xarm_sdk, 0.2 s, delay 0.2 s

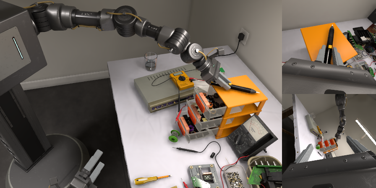R 613 -47 931, -6 99 11, 18 -10 98, 110. L 872 499 989, 80 17 -57, 21 -98 0, 23. Camera 960 -313 1649, -39 60 -70, 84 54 -1
right.set_servo_cartesian([613.4, -47.3, 930.7, 83.4, -9.7, -175.5])
right.set_gripper_position(850)
left.set_servo_cartesian([872.3, 499.1, 989.1, -179.7, -55.2, 11.8])
left.set_gripper_position(179)

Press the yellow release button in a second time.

right.set_servo_cartesian([613.8, -47.3, 930.3, 83.4, -9.7, -175.5])
left.set_servo_cartesian([870.6, 498.2, 995.2, -179.6, -54.7, 11.8])
left.set_gripper_position(276)
